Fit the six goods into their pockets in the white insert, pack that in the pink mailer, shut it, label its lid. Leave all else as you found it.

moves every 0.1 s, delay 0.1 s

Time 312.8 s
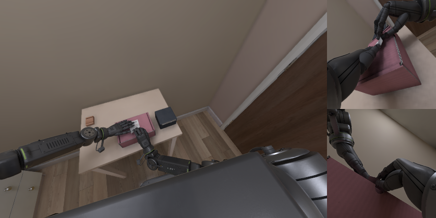C554 R464644320445522580491403521000t513535604i519544605m504543606r489538601l476540592e555623262 L443657320517598514425522438026t546413562i522378580m504370584r485378579l466395570e386572253 E485554

R501496500t501500500i500499500m500499500 Lm500505506r500499500
R501495499t500499500i500501500m500501500r500501500l500501500 Lr501500501
R501495499t500499500i500502500m500502500r500502500l500502500 Lm500506506r501501503
Rt500499500i500503500m500503500r500503500l500503500 Li500504504m500506506
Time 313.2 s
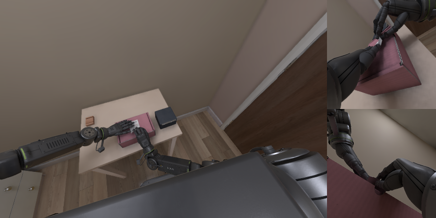C554 R464643320445522580491403521000t513532605i519544606m504544606r489539601l476540592e555623262 L443657320517598514425522438025t546413562i523379580m504370584r485377579l466395570e386572253 E485554

R502497499t500499499i500503500m500504500r500504500l500504500 L500503499i500503504m499506507r500501502
Rt500494499i500507500m500508500r500507500l500510500 Lr500501501
Rt500493499r500511501l500512500 Lr500502502
Rt500494499l500508500 Li500504505r500503503
